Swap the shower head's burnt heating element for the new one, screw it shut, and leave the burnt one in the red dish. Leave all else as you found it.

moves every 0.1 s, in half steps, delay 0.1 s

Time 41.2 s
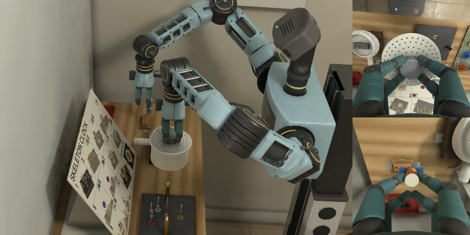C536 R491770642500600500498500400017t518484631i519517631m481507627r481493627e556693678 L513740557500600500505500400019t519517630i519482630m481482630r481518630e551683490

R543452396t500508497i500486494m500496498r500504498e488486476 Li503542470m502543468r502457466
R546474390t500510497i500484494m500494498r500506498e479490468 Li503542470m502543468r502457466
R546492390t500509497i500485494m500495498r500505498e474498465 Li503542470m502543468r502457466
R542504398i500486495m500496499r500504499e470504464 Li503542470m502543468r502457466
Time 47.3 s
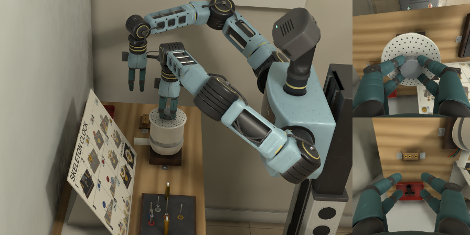C536 R484758651500600500499500400034t518475631i519525631m481525631r481475631e555700682 L512756607500600500488500401019t519517630i519482630m481482630r481518630e540692536

Li503542470m503543469r503457466
Li503542470m503542469r503457466
Li503542470m503543469r503457466
Li503542470m503543469r503457466
L502498500502508500500i503542470m503543469r503457466
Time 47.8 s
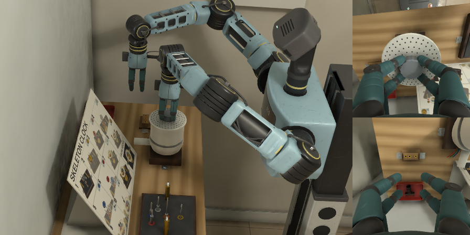C536 R484757651500600500499500400034t518475631i519525631m481525631r481475631e555700682 L512757607500600500488500401019t519517630i519482630m481482630r481518630e540693536

L502500500502546500500i503542470m503543469r503457466
L502500500502588500500i503542470m503543469r503457466
L502500500502620500500i503542470m503543469r503457466
L502500500500632500500i503542470m503543469r503457466
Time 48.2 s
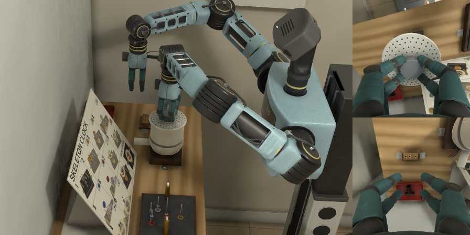C536 R484757651500600500499500400034t518475631i519525631m481525631r481475631e555700682 L512757607500600500468500405019t519517630i519482630m481482630r481518630e539694536

L502500500500636500500i503542470m503543469r503457466
L502500500502638500500i503542470m503543469r503457466
L502500500502638500500i503542470m503543469r503457466
L502500500502638500500i503542470m503543469r503457466
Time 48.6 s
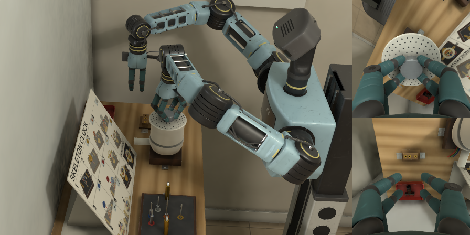C536 R484758651500600500499500400034t518475631i519525631m481525631r481475631e555700682 L512757607500600500411500455019t519517630i519482630m481482630r481518630e537698535

L502500500500636500500i503542470m503543469r503457466
L502498500500636500500i503542470m503543469r503457466e492516501
L502500500500638500500i503542470m503543469r503457466
L502498500502638500500i503542470m503543469r503457466
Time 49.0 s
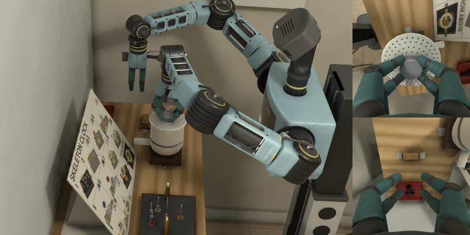C536 R484757651500600500499500400034t518475631i519525631m481525631r481475631e555700682 L512758607500600499409500541019t519517630i519482630m481482630r481518630e535702534

L502498500502638498500i503542470m503543469r503457466
L502498500500638498500i503542470m503543469r503457466
L502498500500638500500i503542470m503543469r503457466
L502498500502638500500i503542469m503543468r503457465
